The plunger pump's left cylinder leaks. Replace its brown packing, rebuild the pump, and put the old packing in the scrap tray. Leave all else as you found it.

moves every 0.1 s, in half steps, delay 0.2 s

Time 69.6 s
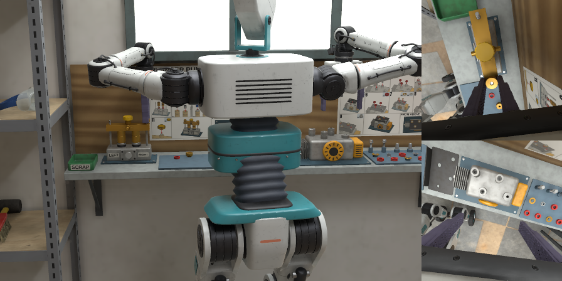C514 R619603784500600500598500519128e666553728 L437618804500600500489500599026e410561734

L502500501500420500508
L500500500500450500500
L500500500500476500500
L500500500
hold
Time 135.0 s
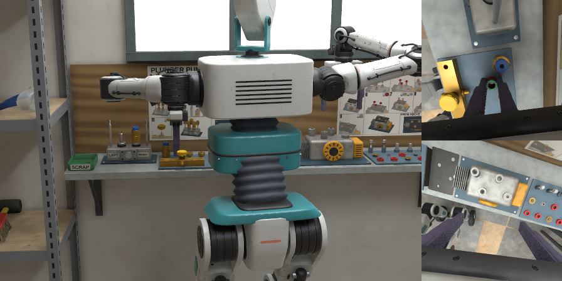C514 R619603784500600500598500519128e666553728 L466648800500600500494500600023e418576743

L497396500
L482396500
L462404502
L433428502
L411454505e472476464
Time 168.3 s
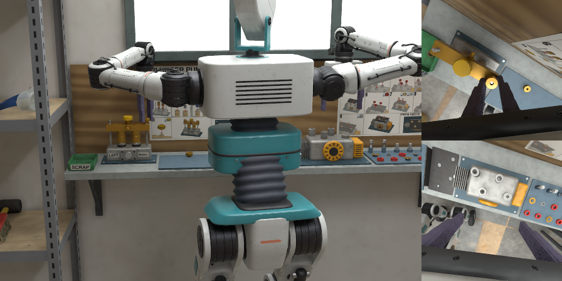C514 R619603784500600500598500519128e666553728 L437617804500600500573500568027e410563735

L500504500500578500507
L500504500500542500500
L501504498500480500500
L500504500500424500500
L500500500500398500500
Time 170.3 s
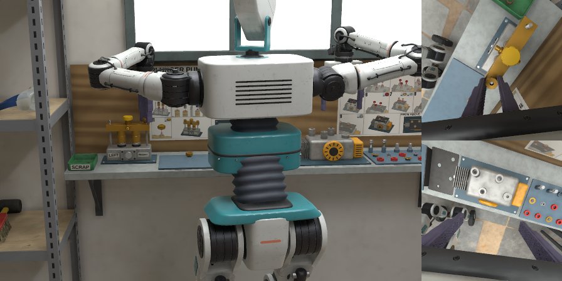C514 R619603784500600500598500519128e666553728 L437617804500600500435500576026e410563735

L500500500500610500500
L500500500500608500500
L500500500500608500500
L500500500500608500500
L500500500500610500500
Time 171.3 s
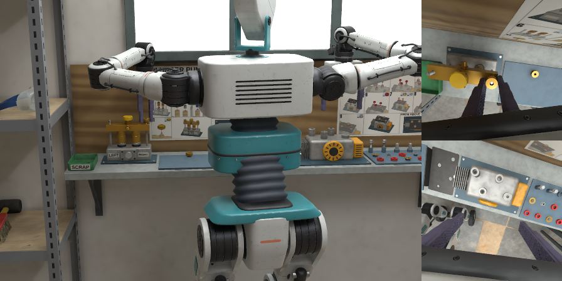C514 R619603784500600500598500519128e666553728 L437618804500600500594500534026e410564735

L500500500500524500500
hold
hold
hold
hold
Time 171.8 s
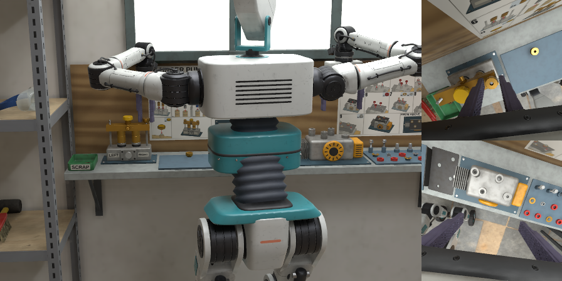C514 R619603784500600500598500519128e666553728 L437618804500600500598500483034e410563735

hold
hold
L500502500
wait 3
L500500500500456500500
L500500500500410500500
L500500500500394500500
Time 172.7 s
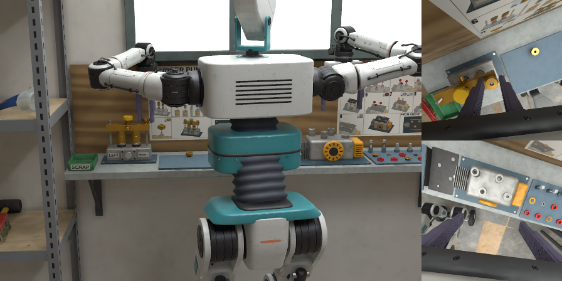C514 R619603784500600500598500519128e666553728 L437618804500600500599500483034e410564735

L500500500500392500500e498494496
L500500500500392500500
L500498500500392500500
L500500500501392498500
L500500500501392498500
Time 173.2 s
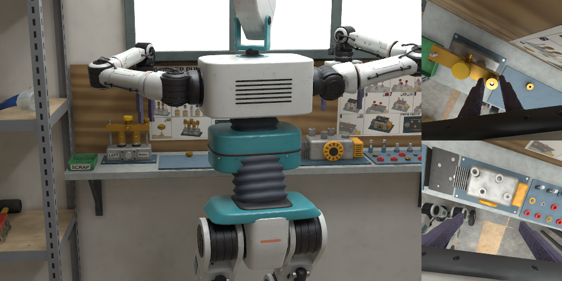C514 R619603784500600500598500519128e666553728 L437618804499600500572500569034e410563735

L500500500500390500500
L500500500500390500500
L500500500500392500500e500496500
L500500500500398500487
L500500500500422500500
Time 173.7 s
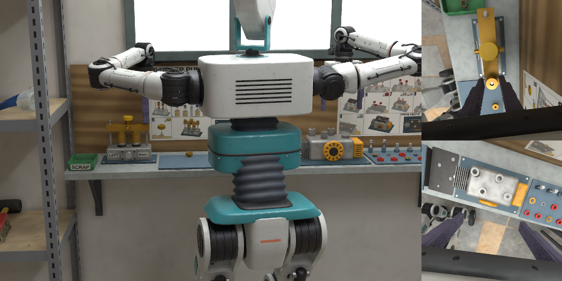C514 R619603784500600500598500519128e666553728 L437618804500600500488500599034e410563735

L500500500500458500500
L500500500500522500500
L500500500500578500500
L500500500500604500500
L500500500500608500500
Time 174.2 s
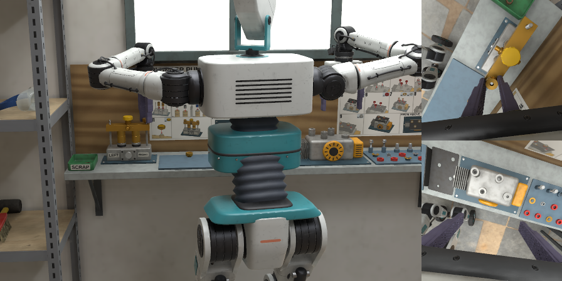C514 R619603784500600500598500519128e666553728 L437618804500600500436500577027e410563735

L500500500500608500500
L500500500500608500500e498494496
L500500500500610500500
L500500500500610500500
L500500500500608500500
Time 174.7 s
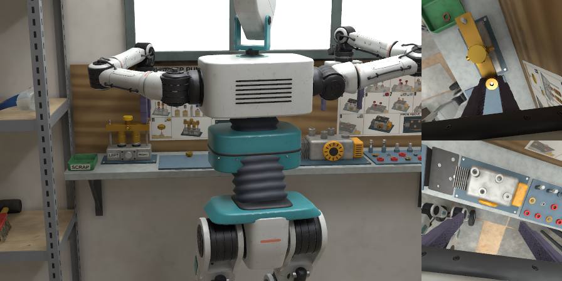C514 R619603784500600500598500519128e666553728 L437618804500600500529500596027e410563735

L498500499500608500500
L500500497500608500500
L498500499500604500510
L498500499500578500507
L498500499500542500500
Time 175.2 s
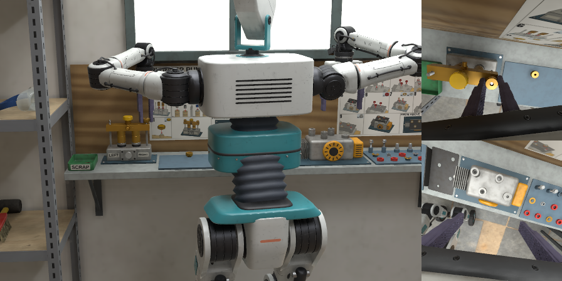C514 R619603784500600500598500519128e666553728 L437618804500600500597500525027e410563735

L498500499500478500500
L500500500500420500500
L501500498500396500500
L500500500498392499500e502492501
L500500500498392499500
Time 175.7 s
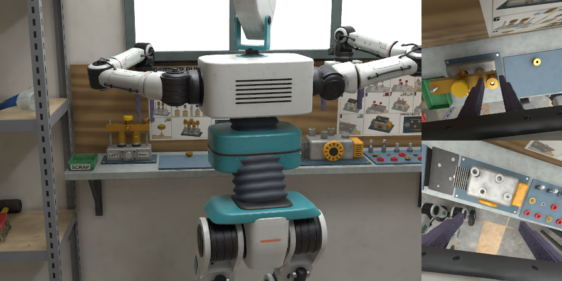C514 R619603784500600500598500519128e666553728 L437618804500600500599500516034e410564735

L502498501500392500500
L500500500500392500500
L500502500500392500500
L500500500500392500500
L500500500500392500500
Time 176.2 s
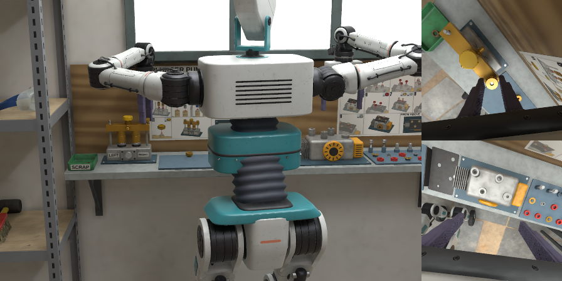C514 R619603784500600500598500519128e666553728 L437618804500600500538500592034e410563735

L500500500500392500500
L500500500500396500488
L500500500500420500500
L500500500500458500500
L500500500500522500500e498492496
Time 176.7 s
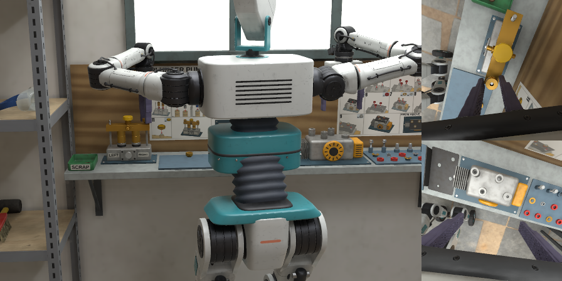C514 R619603784500600500598500519128e666553728 L437618804500600500442500582034e410563735

L500500500500578500500
L500500500500604500495
L500500500500610500500
L500500500500610500500
L500500500500608500500
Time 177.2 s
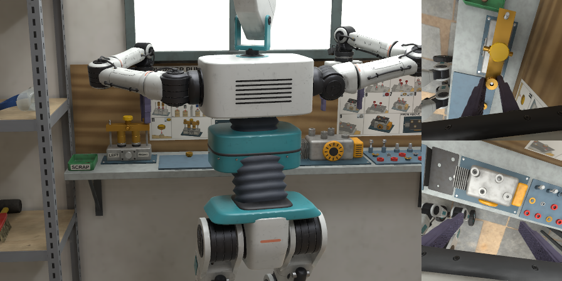C514 R619603784500600500598500519128e666553728 L437618804500600500469500595027e410563735

L500500500500608500500
L500500500500608500500
L501500498500608500500
L501500498500608500500
L500500497500608500500
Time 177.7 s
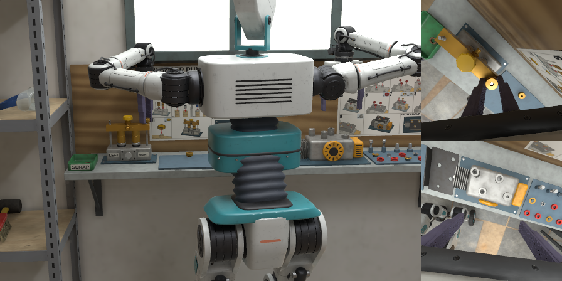C514 R619603784500600500598500519128e666553728 L437618804500600500565500576027e410563735

L500500497500604500510
L500500497498580499507e498494496
L500500497498550499500
L498500499500522500500
L498500499500506500500
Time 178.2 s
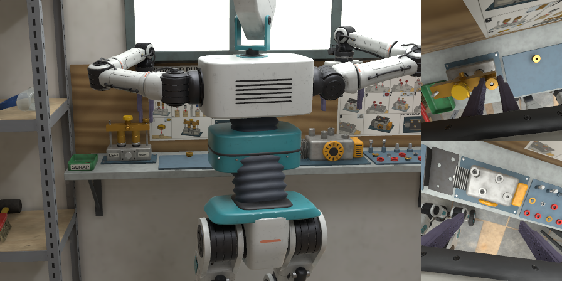C514 R619603784500600500598500519128e666553728 L437618804500600500600500498027e410563735

L500500500
hold
hold
hold
L500500500500454500500
L500500500500410500500
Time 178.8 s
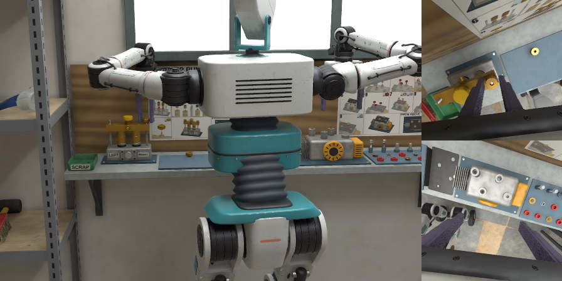C514 R619603784500600500598500519128e666553728 L437618804500600500599500483034e410563735

L500500500500394500500
L500500500500392500500
L500500500500392500500
L500500500500392500500
L500500500500392500500
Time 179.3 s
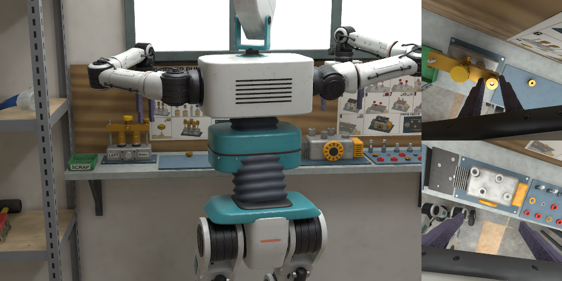C514 R619603784500600500598500519128e666553728 L437618804500600500579500562034e410563735

L500500500500392500500e502492501
L500500500500392500500
L500500500500392500500
L500500500501392498500
L500500500500396500488
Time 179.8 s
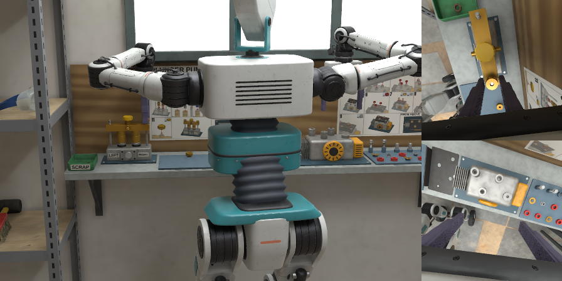C514 R619603784500600500598500519128e666553728 L437618804499600500489500599034e410563735

L500500500500420500500
L500500500500458500500
L500500500500522500500
L500500500500578500500
L500500500500604500500
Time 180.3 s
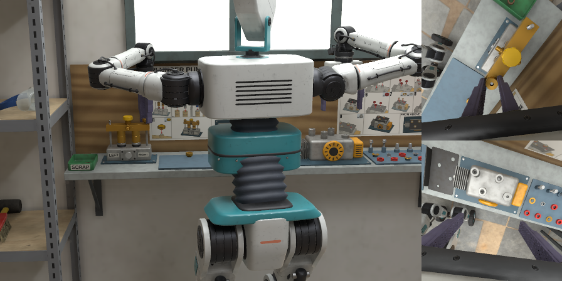C514 R619603784500600500598500519128e666553728 L437618804500600500429500570027e410563735

L500500500500608500500
L500500500500608500500e500494500
L500500500500608500500
L500500500500610500500
L500500500500610500500
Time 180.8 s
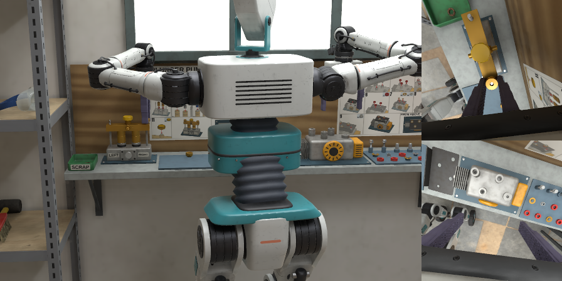C514 R619603784500600500598500519128e666553728 L437618804500600500520500598026e410563735

L500500500500608500500
L498500499500608500500
L498500499500608500500
L498500499500604500510
L498500499500578500507
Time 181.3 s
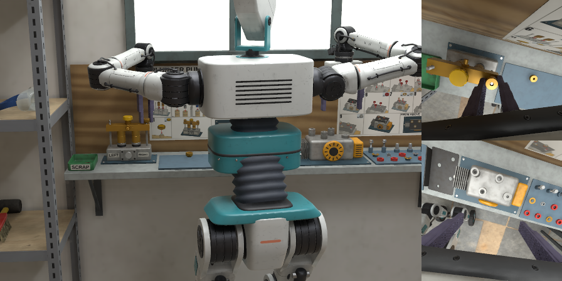C514 R619603784500600500598500519128e666553728 L437618804500600500590500544026e410563735

L498500499500542500500
L500500500500478500500
L502500501500422500500e500496500
L502500501500396500500
L500500500500392500500
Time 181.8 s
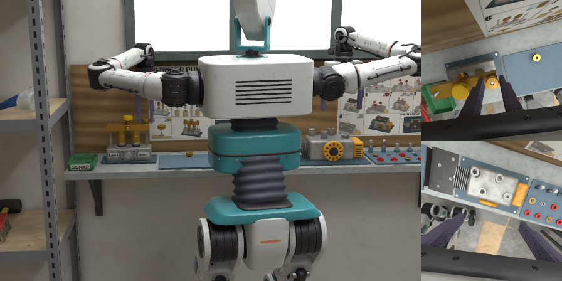C514 R619603784500600500598500519128e666553728 L437618804500600500600500506033e410564735

L500500500500392500500
L500500500500392500500
L501500498500390500500e498494496
L500500500500390500500
L500500500500392500500
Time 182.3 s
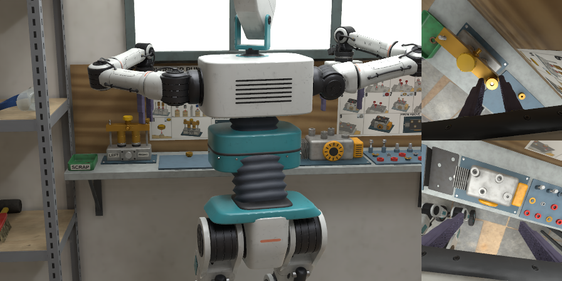C514 R619603784500600500598500519128e666553728 L437618804500600500548500588033e410564735

L500500500500392500500
L500500500500392500500
L500500500501398498488
L500500500501422498500
L500500500500458500500
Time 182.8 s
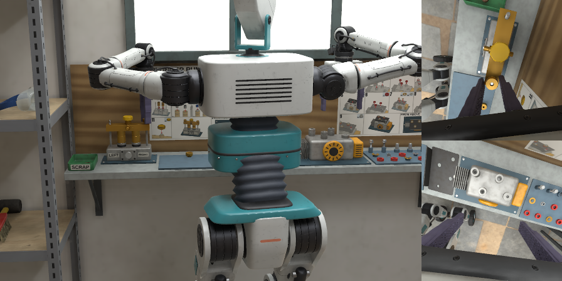C514 R619603784500600500598500519128e666553728 L437618804500600500459500591033e410563735

L500500500500522500500
L500500500500578500500
L500500500500604500500e502492501
L500500500500608500500
L500500500500608500500
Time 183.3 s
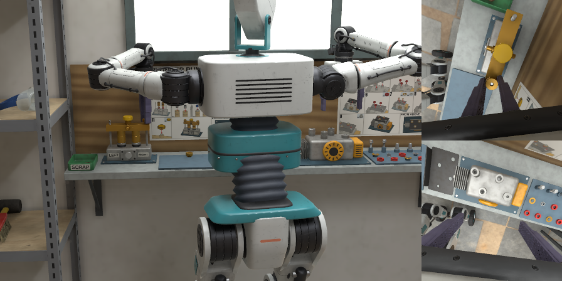C514 R619603784500600500598500519128e666553728 L437618804500600500460500592027e410564735

L500500500500608500500
L501500498500610500500
L501500498500610500500
L501500498500608500500
L501500498500608500500
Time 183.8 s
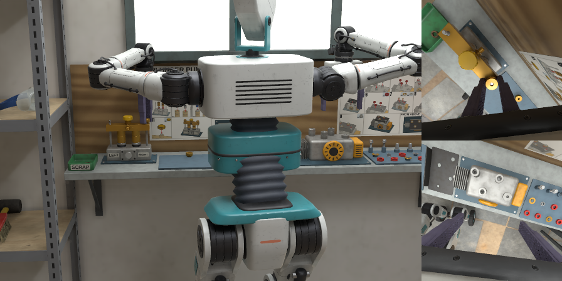C514 R619603784500600500598500519128e666553728 L437618804500600500548500587027e410563735

L500500497500608500500
L500500497500604500510
L500500497500578500507
L500500497500550500500
L500500500500524500500
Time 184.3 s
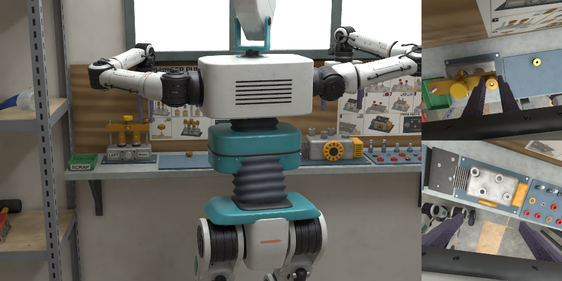C514 R619603784500600500598500519128e666553728 L437618804500600500600500498027e410564735

hold
hold
hold
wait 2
L500500500500456500500e498494496
L500500500500410500500
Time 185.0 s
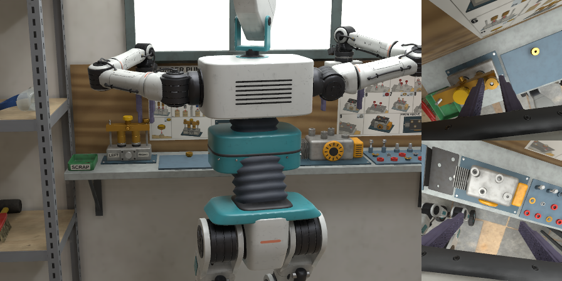C514 R619603784500600500598500519128e666553728 L437618804500600500599500483034e410564735

L498500499500392500500
L500500500500392500500
L500500500500392500500
L500500500500392500500
L500500500500392500500
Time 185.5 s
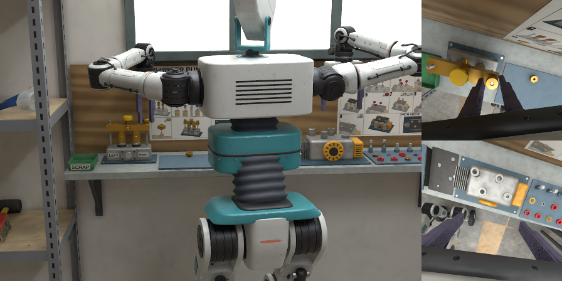C514 R619603784500600500598500519128e666553728 L437618804500600500589500545034e410564735

L500500500500392500500e498496496
L500500500500392500500
L500500500500392500500
L500500500500392500500
L500500500500396500488
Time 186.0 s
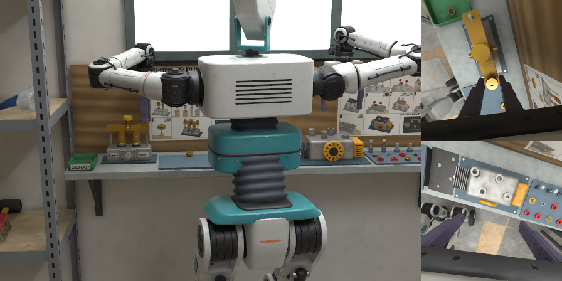C514 R619603784500600500598500519128e666553728 L437618804500600500509500600034e410563735

L500500500500420500500
L500500500500458500500
L500500500500522500500
L500500500500578500500e498496496
L500500500501604498500
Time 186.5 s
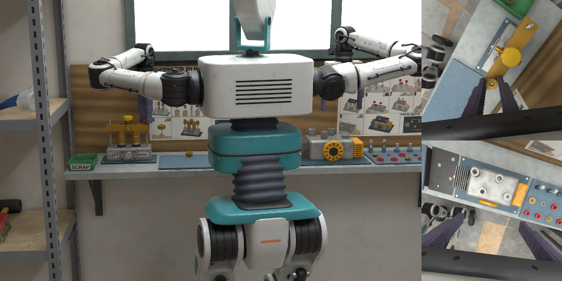C514 R619603784500600500598500519128e666553728 L437618804500600500429500570027e410564735

L500500500501610498495
L500500500500610500500
L500500500500608500500
L500500500500608500500
L501500498500608500500
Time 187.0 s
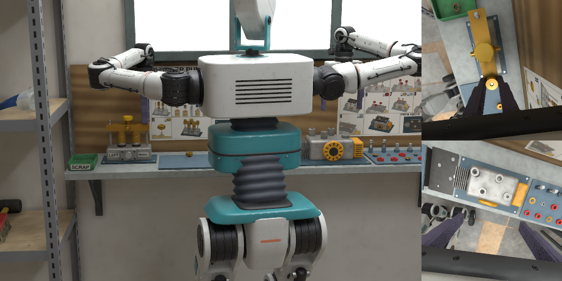C514 R619603784500600500598500519128e666553728 L437618804500600500500500600026e410563735

L501500498500608500500
L501500498500608500500e498496496
L500500497500608500500
L500500497500604500510
L500500497500580500508
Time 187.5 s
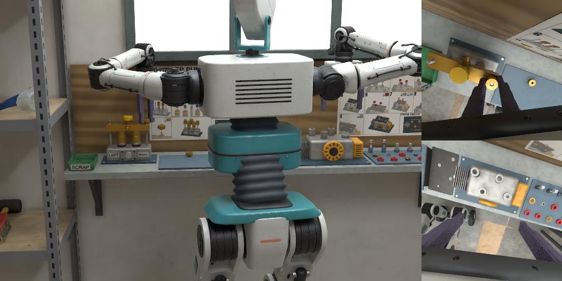C514 R619603784500600500598500519128e666553728 L437618804500600500590500544026e410564735

L500500497500542500500
L500500497500478500500
L498500499500422500500
L500500500500396500500
L500500500500392500500
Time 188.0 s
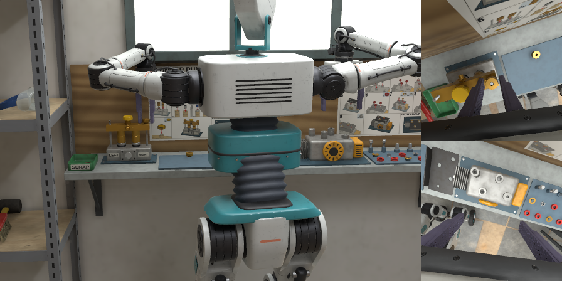C514 R619603784500600500598500519128e666553728 L437619804500600500600500497034e410564735

L500500500500392500500e498496496
L500500500500390500500
L500500500500390500500
L500500500500392500500
L500500500500392500500
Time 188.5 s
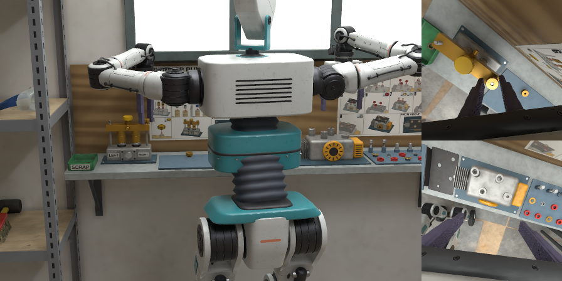C514 R619603784500600500598500519128e666553728 L437619804500600500556500583034e410563735

L500500500500392500500
L500500500500392500500e498496496
L500500500500398500487
L500500500502422501500
L502500501500458500500
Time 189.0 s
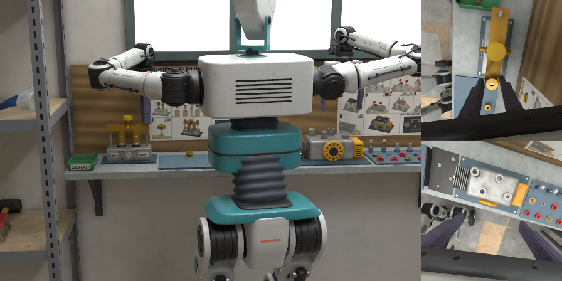C514 R619603784500600500598500519128e666553728 L437619804500600500459500591034e410563735

L500500500500522500500
L500500500500578500500
L500500500500604500500
L500500500500608500500
L500500500500608500500
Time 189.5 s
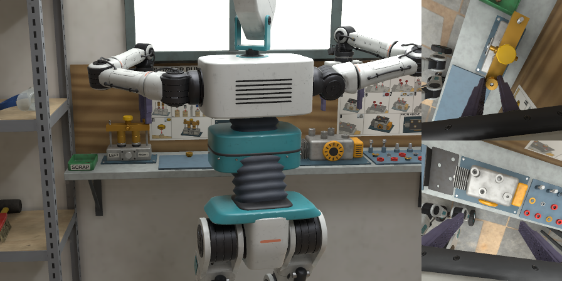C514 R619603784500600500598500519128e666553728 L437619804500600500451500587027e410563735

L500500500500608500500e498494496
L501500498500608500500
L501500498500608500500
L501500498500610500500
L501500498500610500500
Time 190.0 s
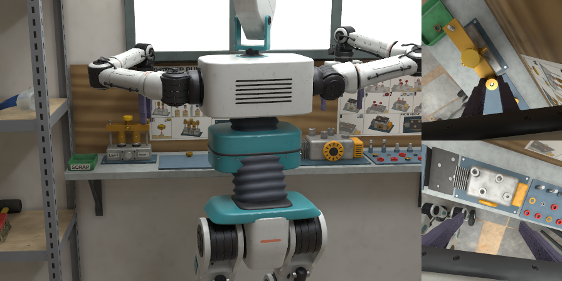C514 R619603784500600500598500519128e666553728 L437619804500600500548500588027e410563735

L500500497498608499500
L500500497498604499510
L500500497500578500507
L500500497500548500500
L500500497500524500500
